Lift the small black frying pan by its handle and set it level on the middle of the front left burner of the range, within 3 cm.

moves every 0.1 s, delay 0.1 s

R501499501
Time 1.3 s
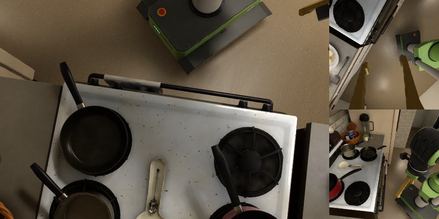C582 R594697326500600500440500580096e550620460

R497501500499500500500
R489505500497501499493
R476509499493502498500
R465512498490503497491
R457515497488504497500
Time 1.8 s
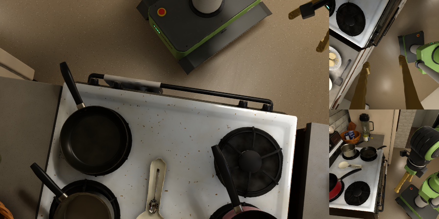C582 R581702325504599489444511582083e548621468

R452518497487505496491
R450518497487505496500
R449518497486504497492
R449518496486504497500
R449518497486505497492
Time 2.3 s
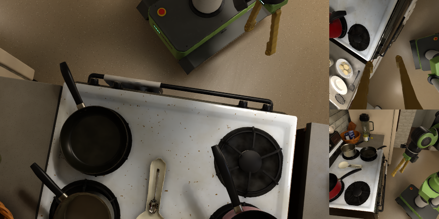C582 R556711324510594467451534581070e552624486

R449518496486505497500
R449518497486505497492
R448518497486505497500
R448518496486505497496
R448518496486506497500
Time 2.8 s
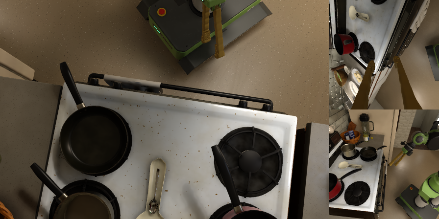C582 R528722321514581443462557572055e563625488

R448518496487506497500
R448517497487505497500
R448518496487505497500
R448518497487505497500
R448517497487505497500
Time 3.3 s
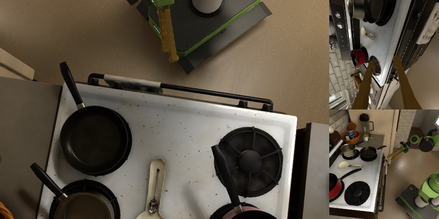C582 R497733319514561422474578556055e563622470

R448517497487505497500
R449517497488505496500
R451517497488505496500
R452517497488505497500
R454516498489505497500
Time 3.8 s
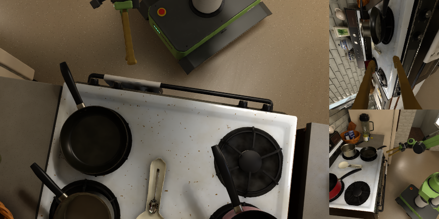C582 R472742318510541409483591539055e540621444

R455515498489504496500
R455515498489504496500
R456515497490504497500
R459514498490504497500
R468511499492503497500
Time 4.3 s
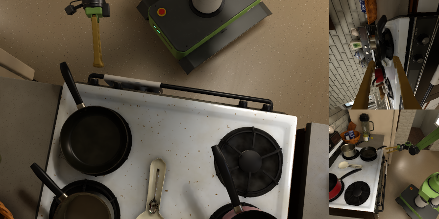C582 R448750316505520402492598519055e509631426

R478507499495502498500
R490502500
hold
hold
hold
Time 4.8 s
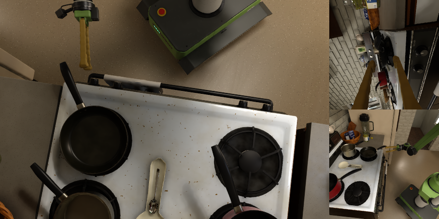C582 R442752316504515401494599515055e502635423

hold
hold
R501498500
R501497500
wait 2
R501499501499500500500
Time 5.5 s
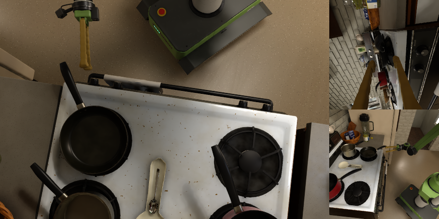C582 R442752316504515401494599515055e503635423

hold
R499499497
R497499490
R494499482
R491499475
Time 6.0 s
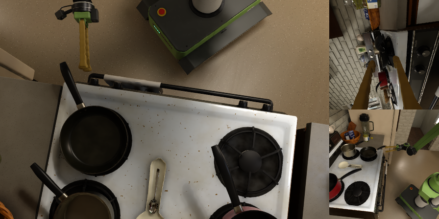C582 R440752313504515401494599514055e502636421

R488499471500500500492
R486499470
R487499475500500500487
R490499482
R493498489
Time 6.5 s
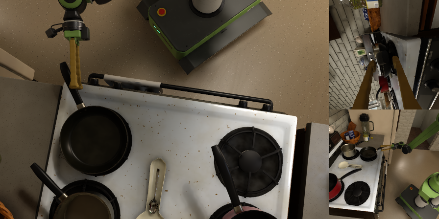C582 R433752297505515401494599515042e498640415

R498498495
R500499500
R501499501
R501498501500500500460
R501498501500500500460
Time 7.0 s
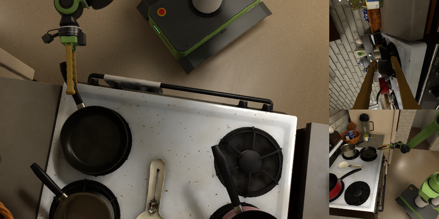C582 R432752296504515401494599515042e498640414

R500499501500500501460
R500499501500500501460
hold
hold
hold
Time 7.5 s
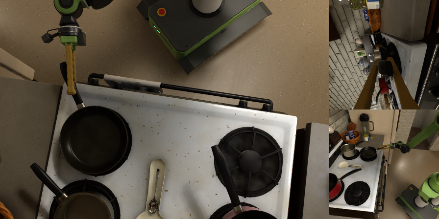C582 R432752296504515401493599515016e498640414

hold
hold
hold
hold
hold
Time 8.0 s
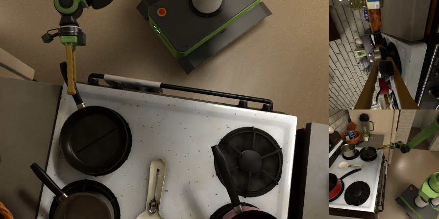C582 R432752296504515401493599515015e498640414

R501495501
R501489501
R501483501
R501480500498500499500
R501482500
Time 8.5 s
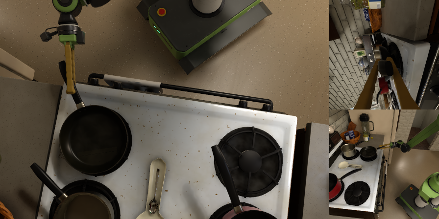C582 R432748296504517402493598517015e502637417

R501485501
R501491501
hold
hold
hold
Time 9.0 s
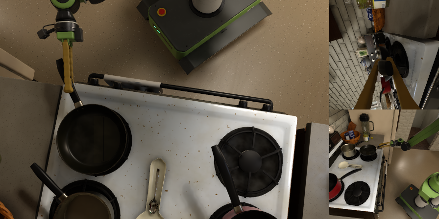C582 R432743296504516401493598516015e504636419

R509497502497499499500
R519498503497498499500
R532498503498496499500
R542498503499494499500
R550499502498493499500
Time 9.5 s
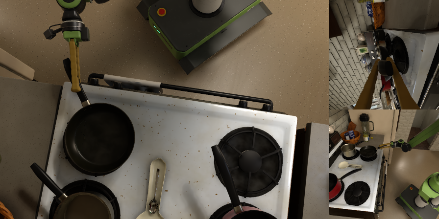C582 R442743297509515402493599515015e508634419

R554499502498492499500
R556499501498492499500
R556499499499492500500
R556499496499492500500
R555498494498492499500
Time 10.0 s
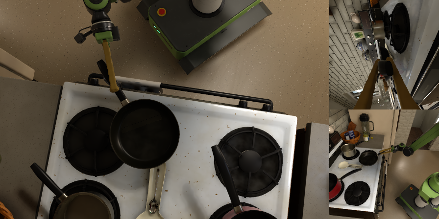C582 R471744297522515404490599514015e517631419

R555499492498492499500
R555499489499492499500
R554499485499492499500
R552499481498492499500
R550499476498492499500
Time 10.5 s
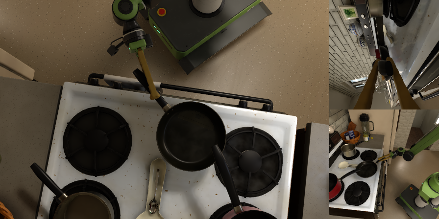C582 R503745289537515408488599511015e525630415

R548499472499492499500
R546499470499491499500
R545499470499491498500
R543501470499493498500
R539503473499494499500
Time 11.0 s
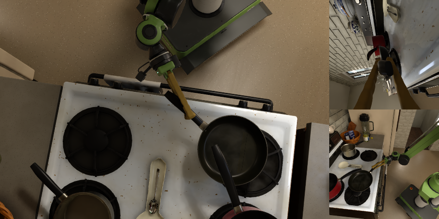C582 R525745275549515414487599510015e530633405

R528507481
R517510488
R509510495
R503509498
R500505500
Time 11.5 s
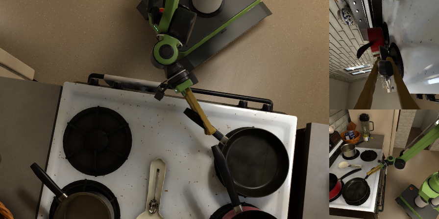C582 R536751267553515416487599509015e530637397

hold
hold
hold
R500500501500500500540
hold
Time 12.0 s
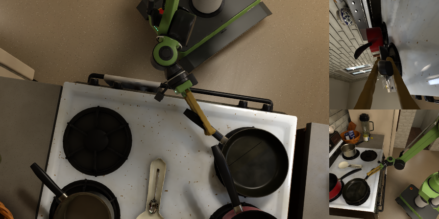C582 R536752267553514416488599509015e530637396

hold
hold
hold
hold
hold
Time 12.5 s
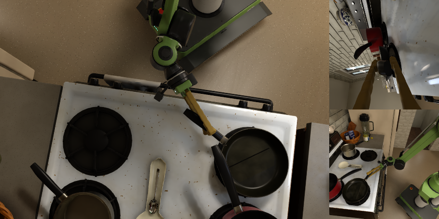C582 R536752267553514416488599509045e530637396

hold
hold
hold
R502498504
R502498511
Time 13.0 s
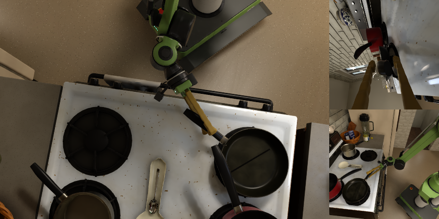C582 R536752267553514416488599509055e530637396

R502497521
R502496531
R503491540
R503484544
R502477541
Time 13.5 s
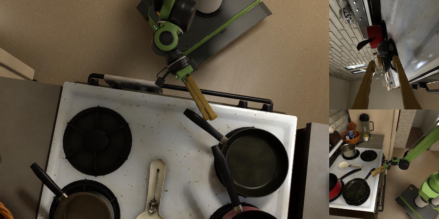C582 R537749283553514416488599509055e532631408

R503472534
R502474524
R502480517500500500500
R501488510
hold
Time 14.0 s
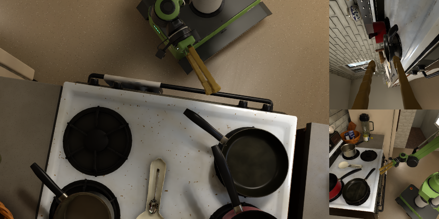C582 R537737298553515416487599510055e539624427

hold
hold
hold
hold
hold
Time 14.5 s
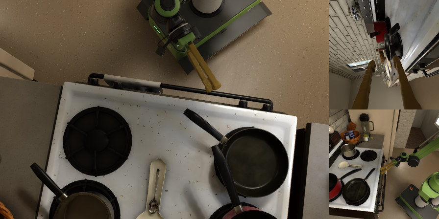C582 R537737297553515416487599509055e539624427

hold
hold
hold
hold
hold
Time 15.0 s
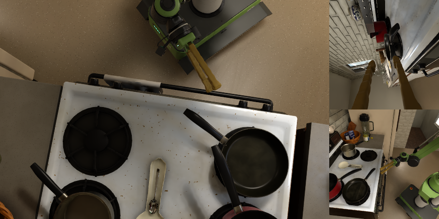C582 R537737297553515416487599509055e539624427

hold
hold
hold
hold
hold
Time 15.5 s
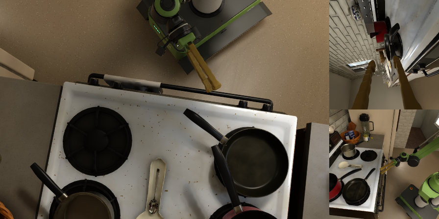C582 R537737297553515416487599509055e539624427

done
